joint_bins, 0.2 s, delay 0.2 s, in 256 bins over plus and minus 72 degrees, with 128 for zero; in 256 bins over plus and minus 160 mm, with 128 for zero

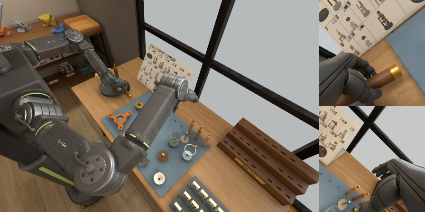R joints 131 80 -118 98 -93 66 -162, 519 -443 335, 0 0 -100, 100 0 0, 81, tips 13 -10 103, 18 89 104, 3 90 105, -11 90 102, -24 88 86. L joints 85 18 -118 102 40 -73 112, 503 28 55, -1 1 -100, -99 -15 1, 20, tips 12 -22 104, 20 -55 105, 5 -55 105, -8 -34 51, -18 -33 46. Torso joints 751. Base. Camera 169 -658 820, 44 44 -78, 74 -67 3

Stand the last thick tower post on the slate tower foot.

128 128 128 128 128 128 128 255 128 128 128 128 128 128 128 128 128 128 128 128 128 128 128 138 130 125 133 133 130 113 16 128 128 128 128 128 128 128 128 128 128 128 127 128 127 127 128 128 128 128
